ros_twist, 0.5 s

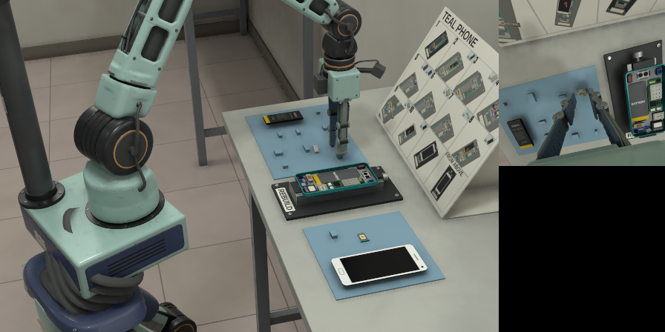R 521 -59 42, 0 0 -100, -40 -92 0, 30. Base. Camera -418 -1050 862, 48 69 -54, 80 -60 -5

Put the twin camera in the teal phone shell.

twist: {linear: {x: 0.000, y: 0.001, z: -0.020}, angular: {x: 0.00, y: 0.00, z: 0.00}}
gripper: {position: 0.030}
cmd_vel: {linear: {x: 0.000, y: 0.000}, angular: {z: 0.000}}
